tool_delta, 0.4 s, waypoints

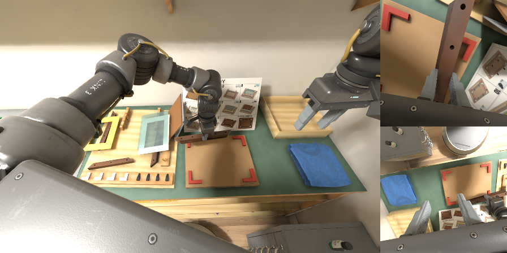R 296 300 243, 0 100 0, -100 0 -8, 50. L 65 614 426, 0 100 -1, -17 1 99, 23. Base. Head 20 52. Camera 762, 0 79 62, 100 0 0

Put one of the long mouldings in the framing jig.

R501499500500500500500 L424526569499500514477 B500500499 E500500
